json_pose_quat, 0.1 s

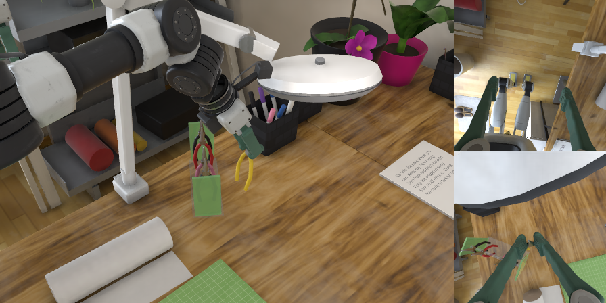R 688 -581 212, 47 -2 -88, -13 -99 -5, 14. L 427 -80 273, 0 0 -100, 0 -100 0, 124. Camera 198 -1085 783, 50 58 -64, 76 -65 -1
{"right": {"position": [0.688, -0.581, 0.212], "rotation": [0.007, -0.967, 0.067, -0.245], "gripper": 0.014}, "left": {"position": [0.427, -0.080, 0.273], "rotation": [0.000, 1.000, 0.000, 0.000], "gripper": 0.124}}

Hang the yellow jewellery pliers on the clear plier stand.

{"right": {"position": [0.701, -0.538, 0.228], "rotation": [0.037, -0.956, -0.040, -0.290], "gripper": 0.008}, "left": {"position": [0.426, -0.080, 0.273]}}
